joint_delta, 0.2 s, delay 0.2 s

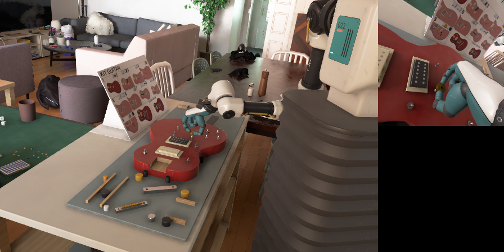R joints -15 16 110 -16 -75 60, 340 -378 74, 0 0 -100, 63 -78 0, 8, tips 18 30 106, 18 63 108, 6 45 63, -10 42 57, -22 42 51. Torso joints 444. Base. Camera 611 739 604, -20 -90 -40, -98 18 9

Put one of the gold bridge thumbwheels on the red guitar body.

R498502496501506503492t500503499i501494497m500500500r500500500l501499501 B500500500
